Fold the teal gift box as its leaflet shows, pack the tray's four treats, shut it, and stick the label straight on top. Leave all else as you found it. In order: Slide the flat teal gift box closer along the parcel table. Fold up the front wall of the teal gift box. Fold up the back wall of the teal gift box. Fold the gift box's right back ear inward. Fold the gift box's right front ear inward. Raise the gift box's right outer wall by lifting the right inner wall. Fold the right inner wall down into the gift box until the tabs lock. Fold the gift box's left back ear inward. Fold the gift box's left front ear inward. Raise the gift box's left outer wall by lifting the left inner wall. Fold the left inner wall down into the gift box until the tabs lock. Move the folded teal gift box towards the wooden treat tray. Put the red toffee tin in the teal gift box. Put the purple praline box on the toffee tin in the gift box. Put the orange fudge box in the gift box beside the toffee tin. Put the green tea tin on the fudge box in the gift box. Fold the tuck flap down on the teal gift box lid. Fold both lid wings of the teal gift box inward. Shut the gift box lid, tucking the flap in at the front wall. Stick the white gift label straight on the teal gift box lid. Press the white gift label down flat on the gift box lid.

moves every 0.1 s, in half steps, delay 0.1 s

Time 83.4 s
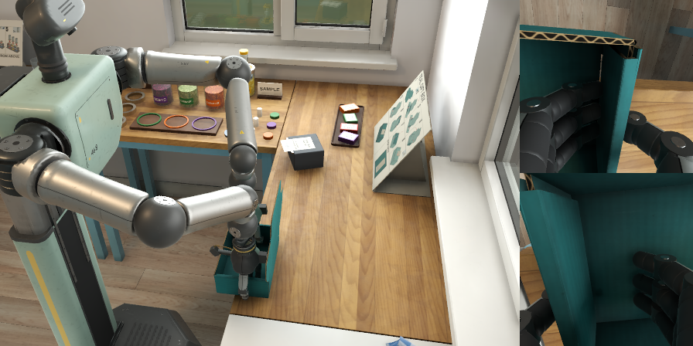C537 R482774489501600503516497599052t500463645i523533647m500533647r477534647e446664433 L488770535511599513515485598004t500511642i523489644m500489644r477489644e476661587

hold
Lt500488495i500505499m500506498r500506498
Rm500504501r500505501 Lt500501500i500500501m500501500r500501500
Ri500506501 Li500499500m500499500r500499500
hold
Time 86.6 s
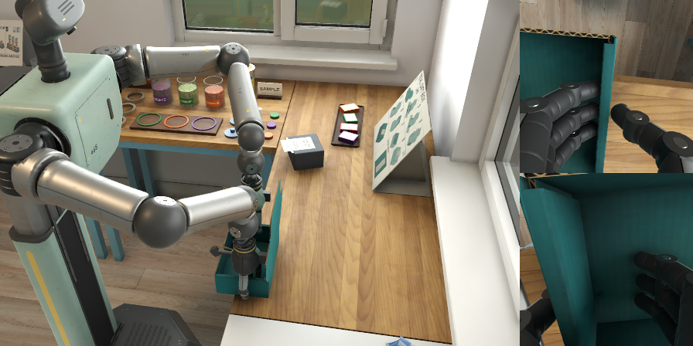C537 R482774489501600503516497599054t500463645i523534646m500536646r477535646e446664433 L488762536500600499516501599009t500513643i523486646m500486646r477486646e475657601

R484396499i500499500m500498500r500499500 L498504494500500494500t500504501i500498500m500498500r500498500
R475382486498500498500i500496499e483426467 L495502492497500492500t500504501m500497500r500497500
R463404461498500494500r500499499 L495502492t500502501i500502500m500502500r500503500
R452434427497500492500 Lt500502501i500504501
R445458404497500490500i500498500m500499500
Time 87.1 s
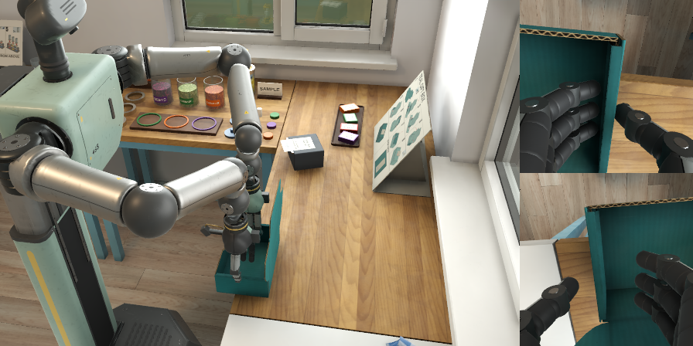C537 R477751485503600501516499599054t500464645i523536647m500536647r477535647e442650425 L488763535505600499516500599013t500516644i523486646m500486646r477486646e475658600

R442468398497500488500 Li500504500m500504500r500505500
R440468398497500488500i500499500e403482411 Li500506500m500504501r500505500
R440468402495500488500e398484422 Lr500505500
R454474425495500490500e418494444 Li500505500m500505500r500502500
R477488466e462500477 Lt500495499i500502499m500502499r500502499
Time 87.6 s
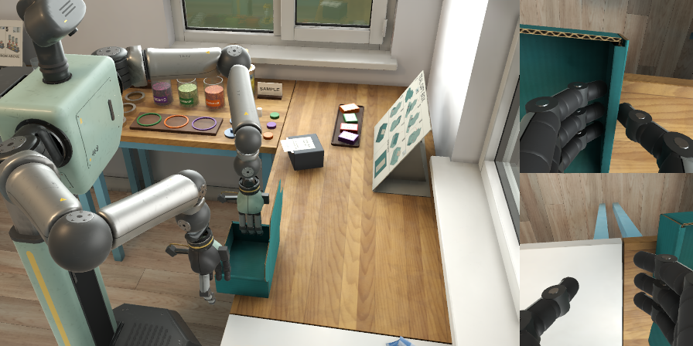C537 R463741457514599498516500599054t500464645i523534647m500535647r477535647e417645400 L488763534505600499516500599009t500518645i523492647m500491647r477492647e475658600

Lt500485494i500506497m500506497r500507497e501492492
Lt500476488i500510494m500510494r500511494
L500498502500500498500t500474487i500513494m500512494r500513494
Li500513494r500514494
Lt500476488m500512495
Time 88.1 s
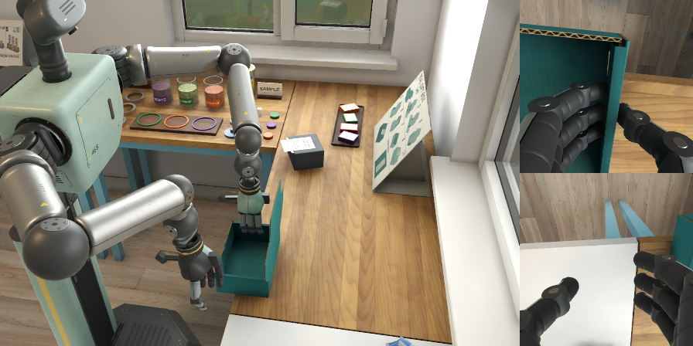C537 R460740453515599497516500599054t500464645i523534647m500535647r477535647e412644397 L488763535505600499516500599004t500515644i523494646m500494646r477493646e475657600

hold
hold
R498498502 L498500504
hold
L496498504
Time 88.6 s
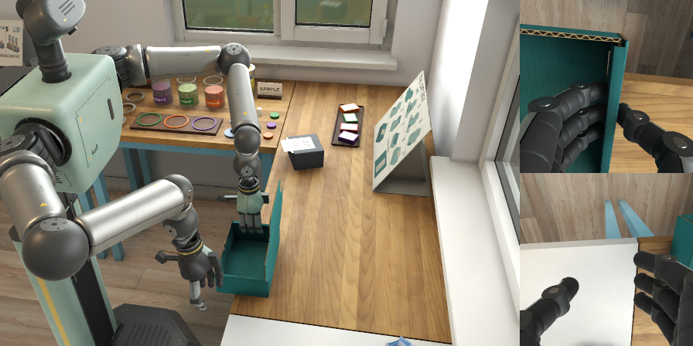C537 R460740453515599497516500599054t500464645i523534647m500535647r477535647e412644397 L488763535505600499516500599004t500515644i523494646m500494646r477493646e475657600

L496498502
hold
R498498502 L498498500
L498492500
L498486502
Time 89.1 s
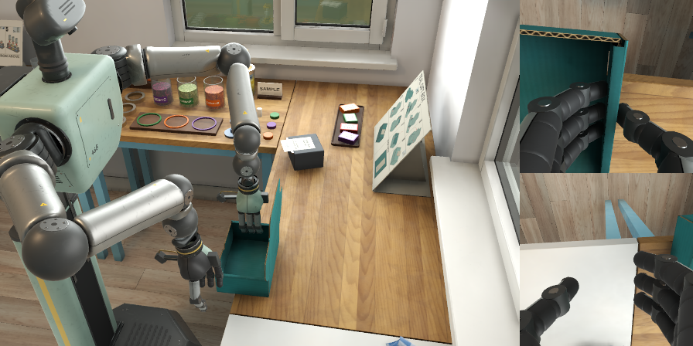C537 R460740453516599497516500599054t500464645i523534647m500535647r477535647e412644397 L488763535505600499516500599004t500515644i523494646m500494646r477494646e475657600

L498482502
L498482502
hold
hold
hold
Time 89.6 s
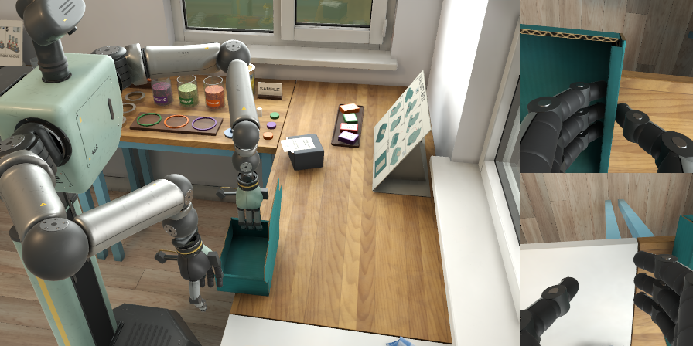C537 R460740453516599497516500599054t500464645i523534647m500535647r477535647e412644397 L488759535506600499516500599004t500515644i523494646m500493646r477493647e475655601

B501502500
B503509498
B507519495
B511530492
L503500510 B515539490
B517546488
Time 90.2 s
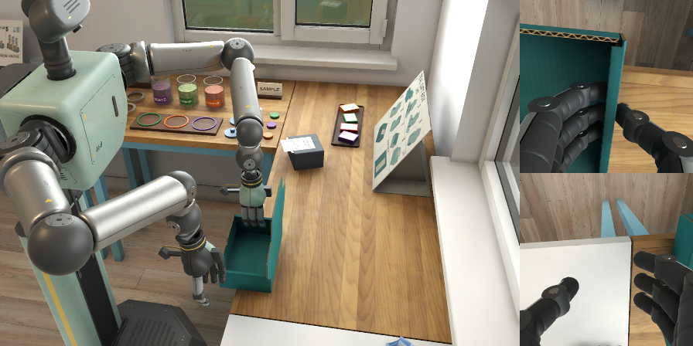C537 R462740458516599497517500598054t500464645i523534647m500535647r477535647e415644403 L491759539506600499518499598004t500515644i523494646m500493646r477493647e480655606

Li500514493r500515492 B520553486
B522557484
B524560483
B524562483
B524562484
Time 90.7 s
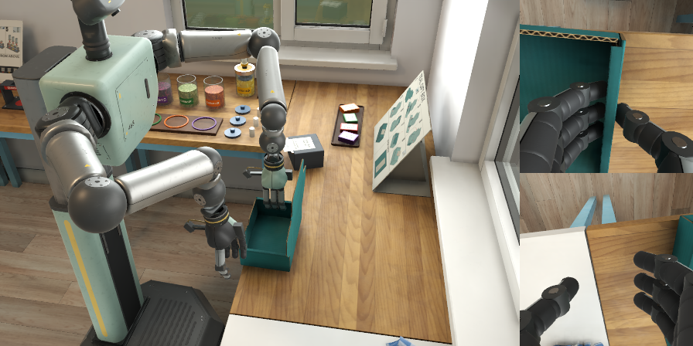C537 R475740479515599496523500597054t500464645i523534647m500535647r477535647e424644426 L508759559505600499523500597004t500515644i523494646m500493646r477493646e500655626

B523561484
B522558484
B520554485
B518547487
B515538490
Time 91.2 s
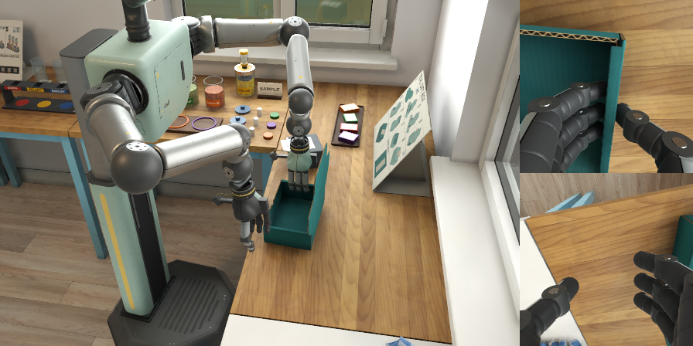C537 R490740502515599495529500596054t500464645i523534647m500535647r477535647e435644452 L528759580505600498529500596004t500515644i523494646m500493646r477494646e524655646

B512531492
B508521494
B504511497
hold
hold
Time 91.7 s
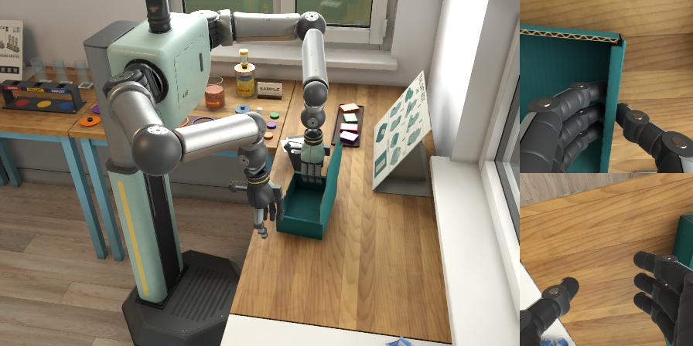C537 R498740513515599495531501595054t500464645i523534647m500535647r477535647e441644464 L538759589505600498532500595004t500515644i523494646m500493646r477493646e535655655

hold
hold
hold
hold
hold
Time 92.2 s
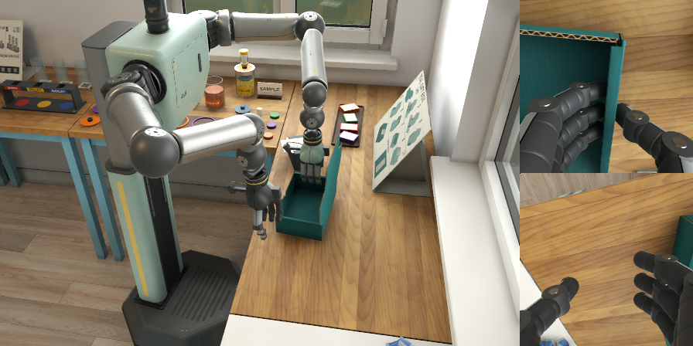C537 R497740512515599495531500595054t500464645i523534647m500535647r477535647e441644463 L537759588505600498531500595004t500515644i523494646m500493646r477494646e535655655

hold
hold
R522498491500492500500 L508500498500484500500
R549498480500484500500 L515502494500472500500
R560498476500482500500 L511508495500480500500
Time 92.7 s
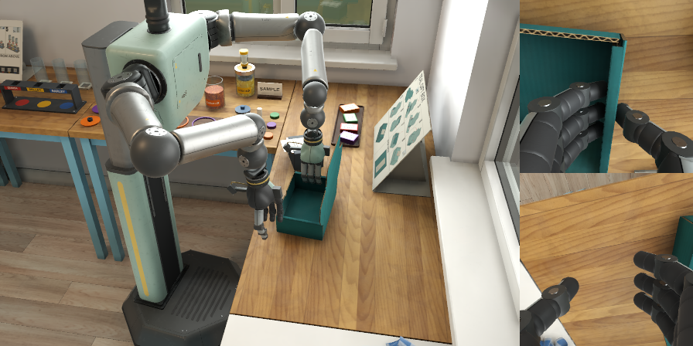C537 R501740510515599495527500596054t500464645i523534647m500535647r477535647e443644464 L539759588505600499524500597004t500515644i523494646m500493646r477493646e535656655

R557496478502484500500 L504512499500492500500
R532496488500490498500 L499512502
R507498496500496498500 L497510503
L497506503
hold
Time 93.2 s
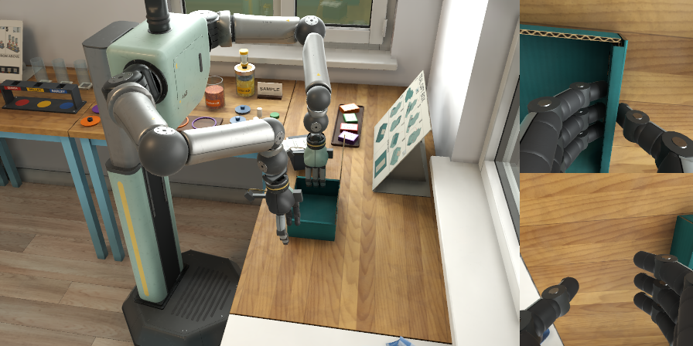C537 R510740507516599497518500598054t500464645i523534647m500535647r477535647e445644465 L540762587505600499518500598004t500515644i523494646m500493646r477494646e535658654

R499498502
hold
Lt500482492i500511495m500509496r500511495
Lt500494498i500504499m500503499r500504499
Lt500501500i500499500m500499500r500499500
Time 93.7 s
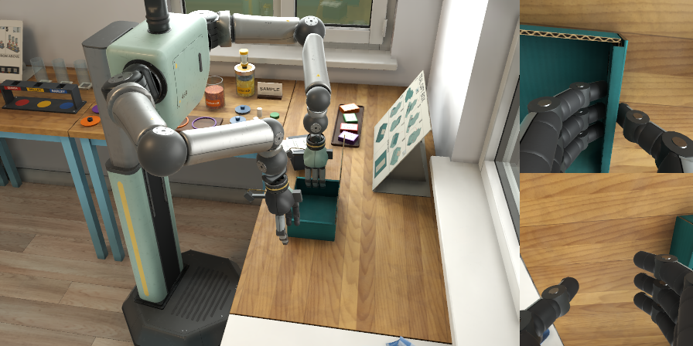C537 R510740507516599497518500598054t500464645i523534647m500535647r477535647e445645465 L540763587505600499518500598004t500515644i523494646m500493646r477494646e535658654

hold
Li500499500m500499500
Lt500500499i500499500m500499500r500499500
Lt500502500i500497500m500497500r500497500
Lt500506500i500491500m500492500r500491500
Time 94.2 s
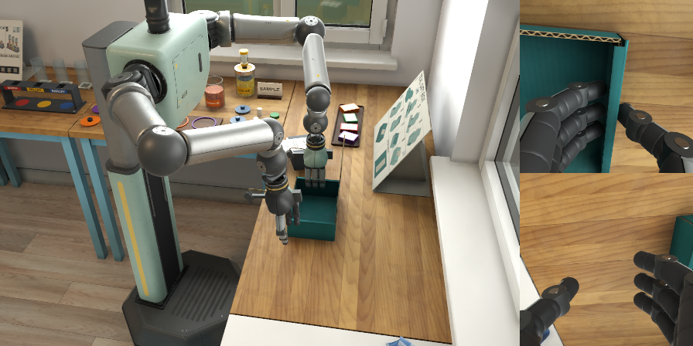C537 R510740507516599497518500598054t500464645i523534647m500535647r477535647e445645465 L540763587505600499518500598009t500518645i523491647m500491647r477491647e535658654

Lt500507500i500490500m500491500r500490500
Lt500504500
Lt500501500i500496500r500496500
Lt500499500m500498500
L499492502t500498500
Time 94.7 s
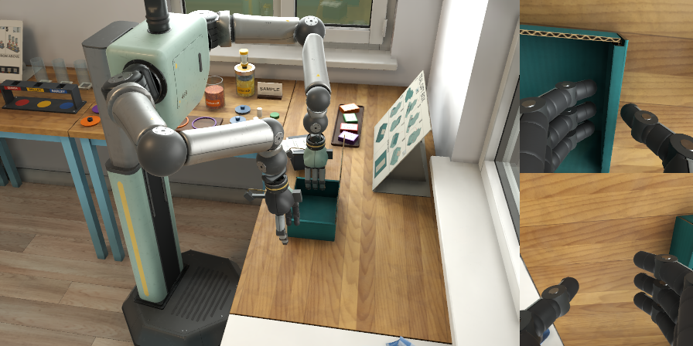C537 R510740506516599497518500598054t500464645i523534647m500535647r477535647e445645465 L540763587505600499518500598023t500523645i523482647m500482647r477482647e535658654

L499458502t500497500
L500424508t500501500i500497500m500496500r500497500
L504424542500506500500t500505500i500493500m500493500r500493500e499448548
L509440582500516500500t500509500i500490500m500490500r500490500
L515462605500534500500t500511500i500489500m500489500r500489500
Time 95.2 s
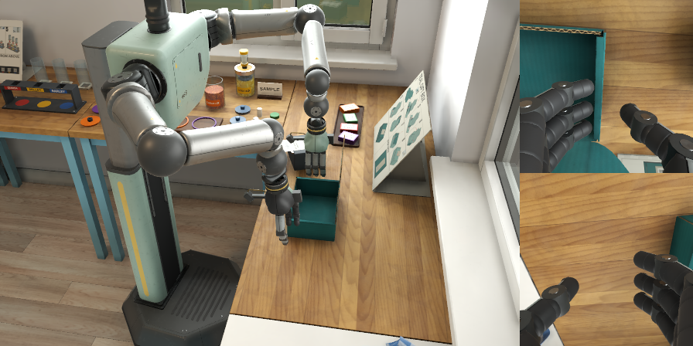C537 R510740506516599498518500598054t500464645i523534647m500535647r477535647e445644465 L541749593506600499522500598029t500524645i523478647m500478647r477478647e535651659

L518478611500550500500t500512500i500488500m500488500r500488500
L526486609498556500500t500513500i500488500m500488500r500488500
L532492608500554500500t500513500i500488500m500488500r500488500
L539498606500552500500t500513500i500488500m500488500r500488500e463494587
L545500602500550500500t500513500i500488500m500488500r500488500e464494572
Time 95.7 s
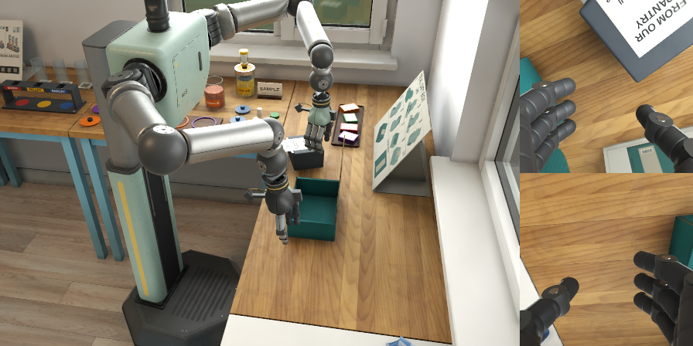C537 R510740507516599497518500598054t500464645i523534647m500535647r477535647e445644465 L548744625504600496566501575065t500542645i523459647m500459647r477459647e526645693

L549502603500548500500e463500568
L549502602500548498500e464502558
L551502601500548498500e467502551
L549502602500546500500e474502537
L549502602500546500500m500499500e478504530
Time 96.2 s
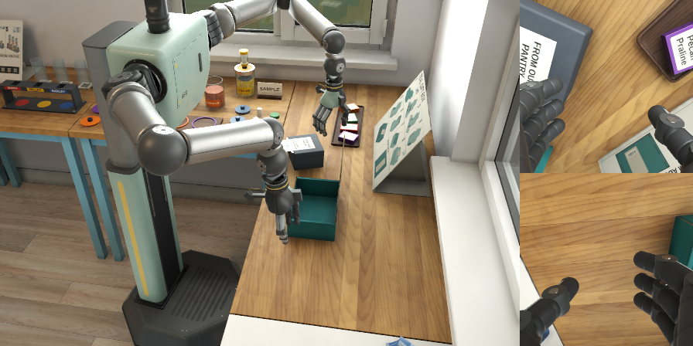C537 R510739507516599497518500598054t500464645i523534647m500535647r477535647e445645465 L561745650502600494590501543082t500551645i523451647m500451647r477451647e517645707

L548502600500548498500e482502521
Re505498503 L549502602500548498500e490498511
L550502599500546498500e497506505
L548506600501546498500e505516497
L542520593501544498500
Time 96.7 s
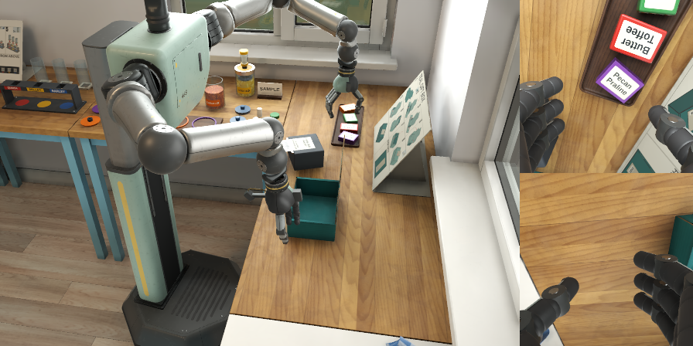C537 R510740507516599497518500598054t500464645i523534647m500535647r477535647e445644465 L574746678499600492600501502083t500551645i523451647m500450647r477451647e512646713

L532550566500532498500
L517578535500518498500e521540477
L505556511501508498500e513534487
L498518500
hold
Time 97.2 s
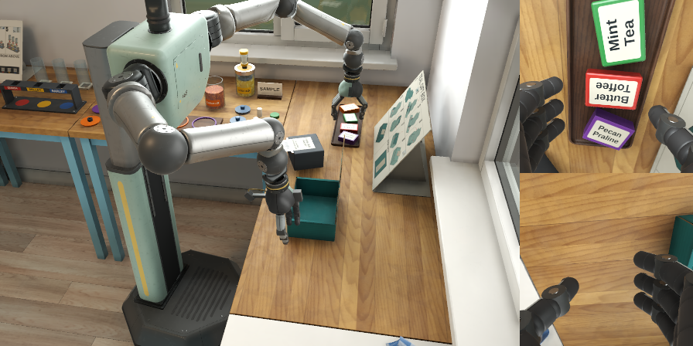C537 R511740507516599497518500598054t500464645i523534647m500535647r477535647e445644465 L581760691499600493598500481083t500551645i523451647m500450647r477451647e516654710

L496496499500500500500
hold
hold
hold
hold
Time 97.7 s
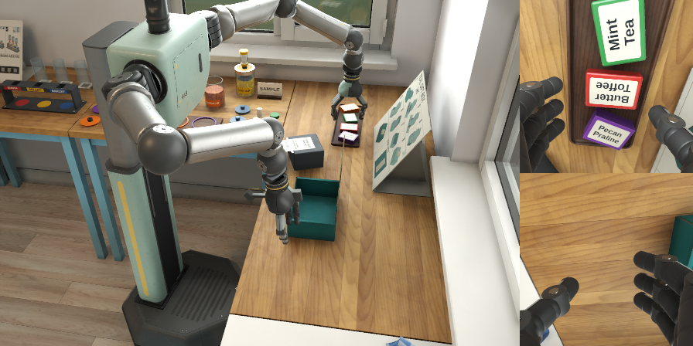C537 R510740507516599497518500598054t500464645i523534647m500535647r477535647e445644465 L580760691499600493598500481083t500551645i523451647m500450647r477451647e516654710

L495496497
L495494497
hold
hold
hold
L504520499t500499500m500501500r500501500
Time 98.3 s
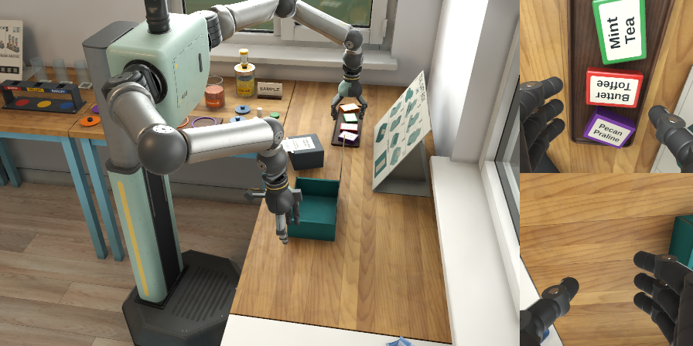C537 R510740507516599497518500598054t500464645i523534647m500535647r477535647e445644465 L580759691499600493598500481083t500551645i523451647m500450647r477451647e516654710

L510542498
L510550498
L505546497
L500528498
hold
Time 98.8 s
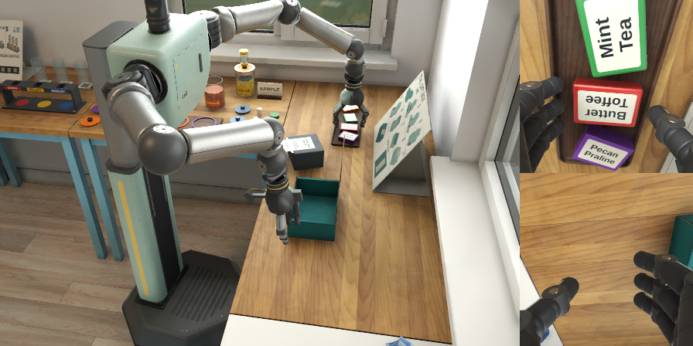C537 R511740507516599497518500598054t500464645i523534647m500535647r477535647e445644465 L582769690498600493598500481082t500551645i523451647m500451647r477451647e519659706

L496496501
L496496501500498500500t500499500i500501500m500501500r500501500
Lt500495500i500504500m500505500r500505500
Lt500492500i500508500m500508500r500508500
Lt500489500i500510500m500511500r500511500
